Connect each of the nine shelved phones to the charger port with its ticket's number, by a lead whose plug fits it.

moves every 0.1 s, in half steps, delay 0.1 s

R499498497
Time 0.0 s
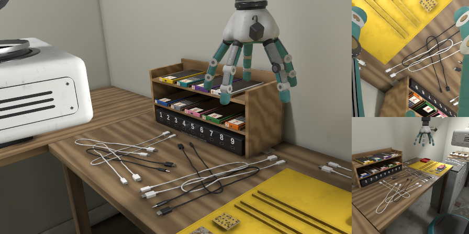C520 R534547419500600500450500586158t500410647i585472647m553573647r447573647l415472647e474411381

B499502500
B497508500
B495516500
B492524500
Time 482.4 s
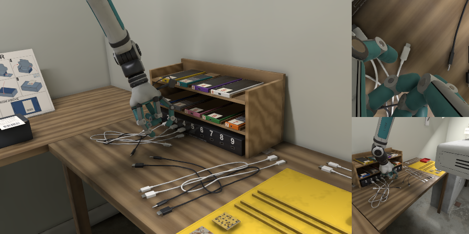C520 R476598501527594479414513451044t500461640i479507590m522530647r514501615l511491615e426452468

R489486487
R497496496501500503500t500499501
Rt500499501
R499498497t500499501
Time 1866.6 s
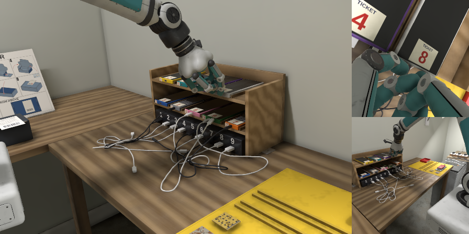C520 R523569489550586512532495405014t500483639i479507590m508511647r514502615l509491616e410480430

R490496490t500501501r497485485l506514484
R478494481
R464496473504496500500t500500502
R457502469511492501500
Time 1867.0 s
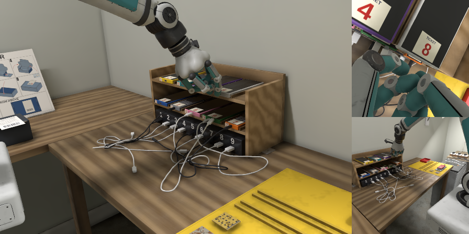C520 R518569486550585514533497406013t500484640i479507590m508511647r514502615l509492616e406478427

R454510472518486501500t500499502
R457518478524482502500
R463518484522484501500t500499501
R473514487518488501500t500498501
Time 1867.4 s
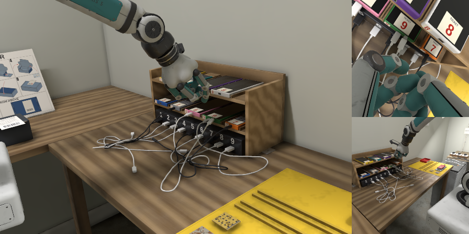C520 R509572482547582532543511410014t500483642i479507590m508511647r514502615l509492616e399475420

R484506491511492501500t500498502
Rt500498502
Rt500498502
Rt500498502
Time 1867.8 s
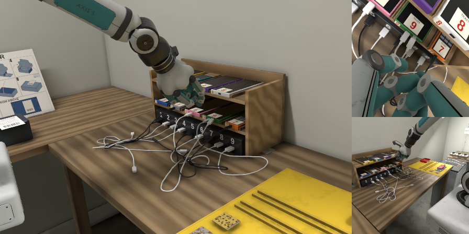C520 R507573481545581538546515413015t500481644i479507590m508511647r514502615l509492616e397475419

Rt500494501m503504500
Rt500478501m506508500
Rt500477501m506508500
Rt500476501m507509500
Rt500481500
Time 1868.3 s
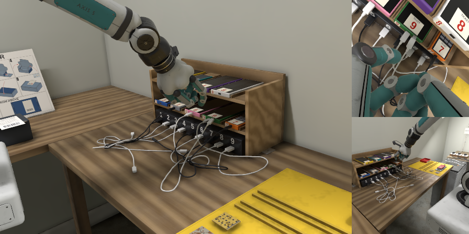C520 R507573481545581538546515413035t500459647i479507590m513518647r514502615l509492616e398475419

Rt500487499
hold
Rt500497500
Rt500499500
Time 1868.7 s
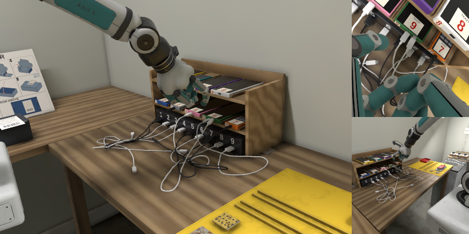C520 R507573481545581538546515413050t500444646i479507590m517523647r514502615l509492616e398475419

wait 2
Rt500506500m495493500
Rt500526501
Rt500523502
Rt500523500
Rt500513499
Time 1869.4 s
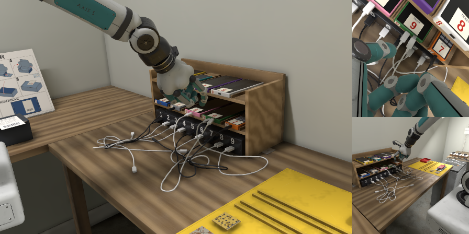C520 R507573481545581538546515413031t500465648i479507590m512517647r514502615l509492616e398475419

Rt500509499
Rt500505499
hold
hold
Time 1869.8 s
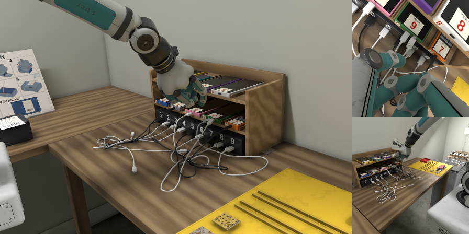C520 R507573481545581538546515413023t500476646i479507590m512516647r514502615l509492616e398475419

R503516499
R507532504
R509540505
R507534504
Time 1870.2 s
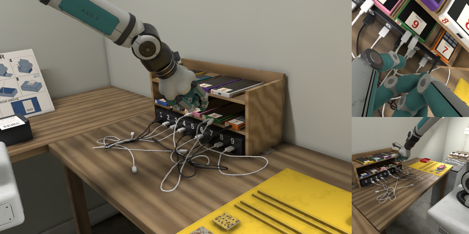C520 R508579482545581538546515413022t500477646i479507590m512516647r514502615l509492616e402476421

R503520502
hold
R499498497
hold
Rt500510500
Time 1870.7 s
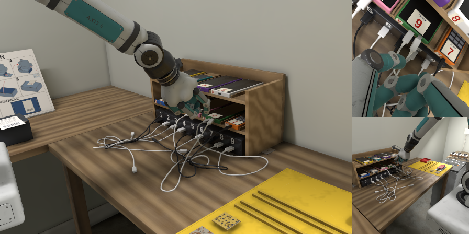C520 R509582483545581538546515413022t500477646i479507590m512516647r514502615l509492616e403477422

Rt500512500
hold
Rt500504500
hold
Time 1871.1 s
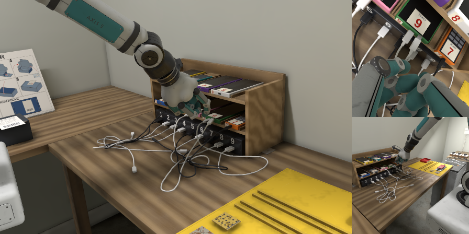C520 R509582483545581538546515413015t500488646i479507590m512516647r514502615l509492616e403477422

Rt500501500
Rt500501499
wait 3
R499502502506500501500
R503508504511498504500
R504512505518496505500
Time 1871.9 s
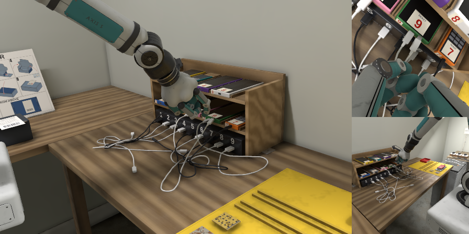C520 R509582483545580539546517413014t500489646i479507590m512516647r514502615l509492616e404477422

R504514509522496505500
R506516510524498506500
R506514510523498508500
R505512507519498506500
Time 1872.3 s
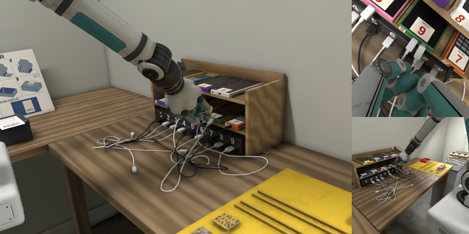C520 R510586486540576552547532418014t500489646i479507590m512516647r514502615l509492616e409478422

R504508505514498503500
R501502503508498502500
hold
R499498497
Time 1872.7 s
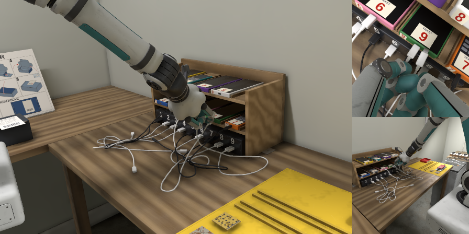C520 R511588488536571560547542422014t500489646i479507590m512516647r514502615l509492616e413480422

hold
Rt500501499r499496496l502504496
R501502498
R505506498t500501499
R510512499t500501499r499496496l502504496
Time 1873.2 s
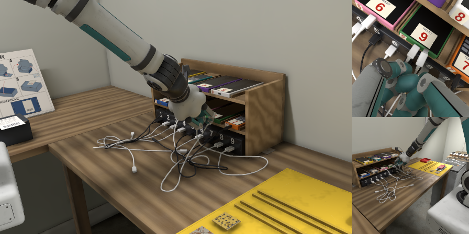C520 R512589488536571560547542422013t500490645i479507590m512516647r514502615l509492616e414481423

R510514499t500502499
R509512500
R507510499t500501499
R505510498
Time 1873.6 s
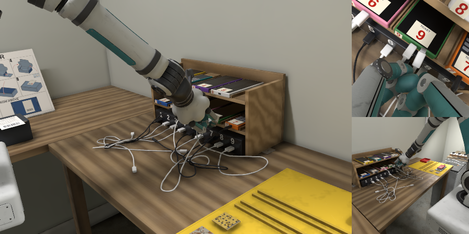C520 R514592488536571560547542422012t500492644i479507590m512516647r514502615l509492616e417482424

R503508499
R503504499t500501499
R501502498
hold
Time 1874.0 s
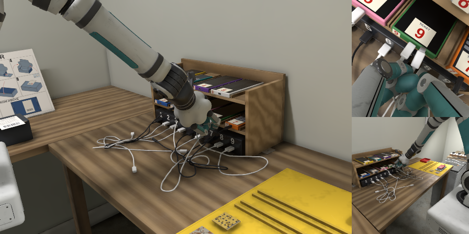C520 R515593488536571560547542422012t500493642i479507590m512516647r514502615l509492616e419483424

R498500499t500499500
Rt500498500
hold
hold
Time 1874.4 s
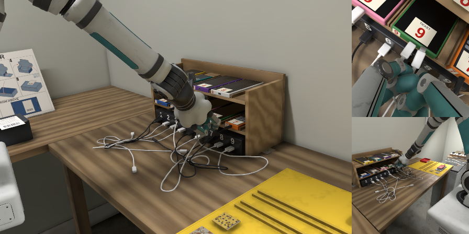C520 R515594488536571560547542422012t500492642i479507590m512516647r514502615l509492616e419483424

R499498497503498502500
R501498498506496506500t500501499
R501498498509496509500
R500498500509496512500
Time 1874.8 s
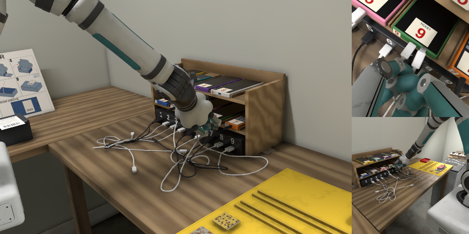C520 R515594488532570564547547425012t500492642i479507590m512516647r514502615l509492616e421484424

R500498500511494513500t500501499
R503498499511494513500
R501498498510494510500
R498500499508496507500t500501499
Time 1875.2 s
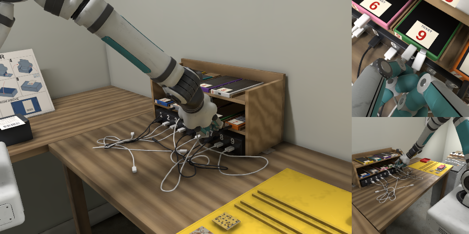C520 R515594489523568569545556430012t500493641i479507590m512516647r514502615l509492616e424486423

R498498499
hold
Rt500501499
hold
Rt500500502r497485485l506514484
R497494498
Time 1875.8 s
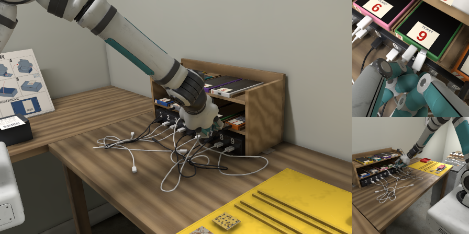C520 R515594489521567571544558432010t500494639i479507590m512516647r514502615l509492616e426487423

R496490495t500499502
R496488495t500499501
R496488495t500499501
Rt500499502
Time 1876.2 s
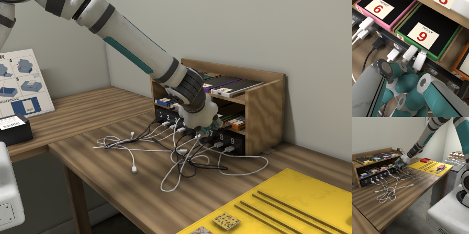C520 R515592488521567571544558432011t500493642i479507590m512516647r514502615l509492616e425486423

Rt500499502
Rt500498502
hold
Rt500496501
R498498499t500496501
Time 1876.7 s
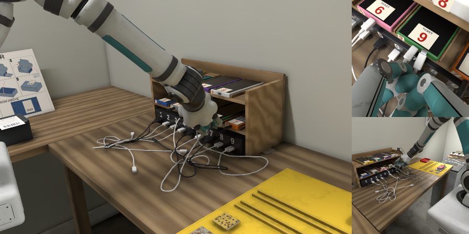C520 R514591488521567571544558432013t500490645i479507590m512516647r514502615l509492616e424486422

hold
hold
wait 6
R499500497497496501500
R499502497493492501500
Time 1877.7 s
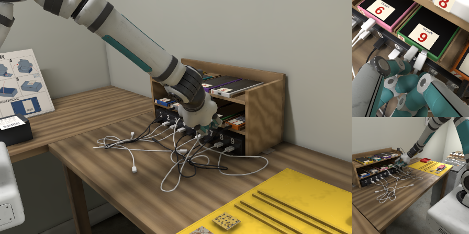C520 R514592488521567571545558432015t500487645i479507590m512516647r514502615l509492616e424486422

R502504497493492501500
R501504498494494499500
R501504498496496500500
R502502501
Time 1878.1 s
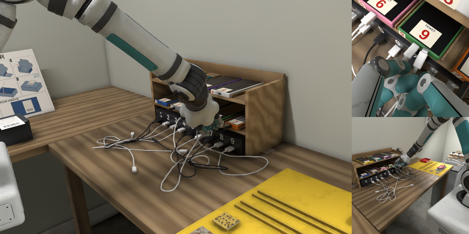C520 R514593488517571569548555432015t500487645i479507590m512516647r514502615l509492616e426487423

hold
R500500500
hold
hold
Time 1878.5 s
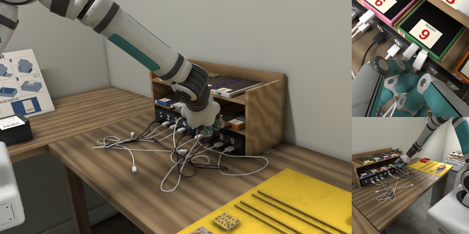C520 R515594488517571568548555432015t500487645i479507590m512516647r514502615l509492616e426487423

hold
hold
R500498500
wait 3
Rm495494500
hold
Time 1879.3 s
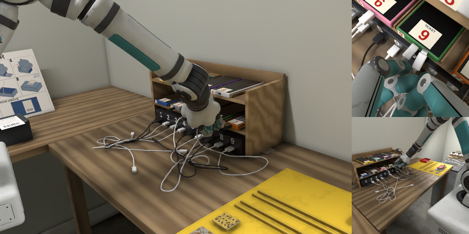C520 R515594488517571568548555432014t500487645i479507590m511515647r514502615l509492616e426487423

Rm496494500
hold
hold
hold
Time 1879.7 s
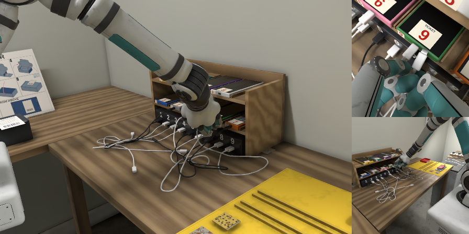C520 R515594488517571568548555432010t500487645i479507590m507510647r514502615l509492616e426487423

hold
hold
hold
hold
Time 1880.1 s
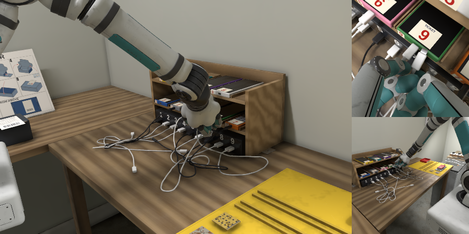C520 R515594488517571568548555432010t500487645i479507590m507510647r514502615l509492616e426487423

Rt500502499r499496496l502504496
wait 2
Rt500506498m498497499r499496496l502504496
hold
Rm498497499
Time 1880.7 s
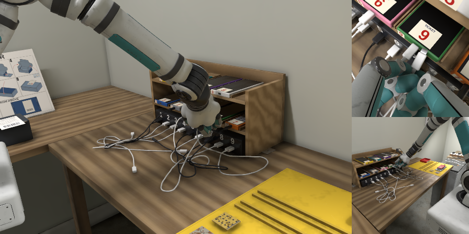C520 R515594488517571568548555432007t500490644i479507590m507509647r514502615l509492616e426487423

Rt500505497m498497498
Rt500506496m497496498
hold
Rt500503498m498495497
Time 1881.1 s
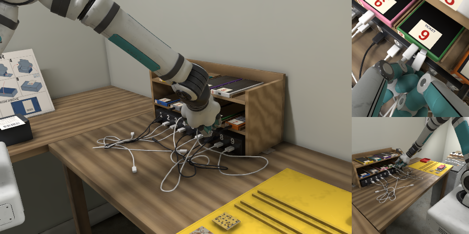C520 R515594488517571568548555432004t500494642i479507590m506509647r514502615l509492616e426487423

Rt500499500m499494497
Rt500496501m500493497
hold
Rt500501499m497497498
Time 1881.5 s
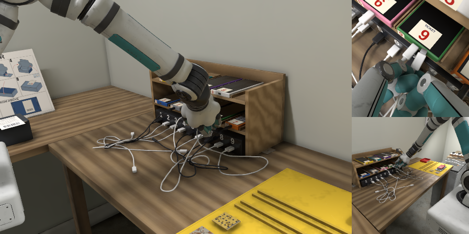C520 R515594488517571568548555432005t500491643i479507590m506507646r514502615l509492616e426487423

Rm495498497
Rt500505497m494498497
Rm494498497
R499496497t500505497m495498498
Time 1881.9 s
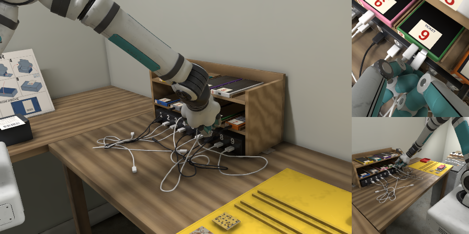C520 R515594488517571568548555432004t500492643i479507590m505506645r514502615l509492616e426487423

R497490494t500505497m496497498
R494486490
R493482487
R492480486t500500499m500496498
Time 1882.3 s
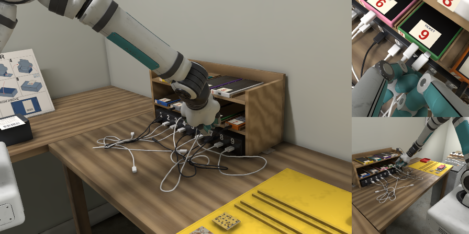C520 R514592487517571568548555432002t500495641i479507590m503508646r513502615l509492616e425486422

R493482487
R496488491t500501499
R498492495t500502498
Rt500503498
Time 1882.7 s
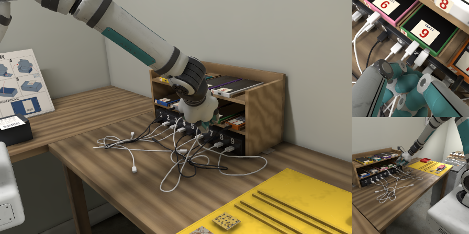C520 R513589485517571568548555432002t500494641i479507590m504507645r514502615l509492616e423485421

hold
hold
R498498499498502495500t500499503r497485486l506513484
R497496501494504490500
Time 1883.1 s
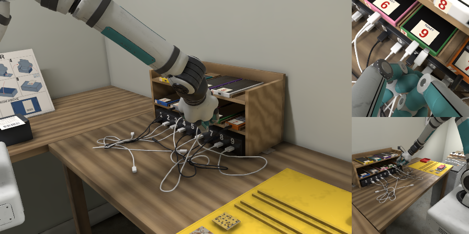C520 R514589485517571568548554431002t500495640i479507590m504507645r513502615l509492616e423485421

R495496502488506484500t500498503r497485485
R495496504484508480500t500498502
R495496504484510480500t500498502
R495496504484510480500
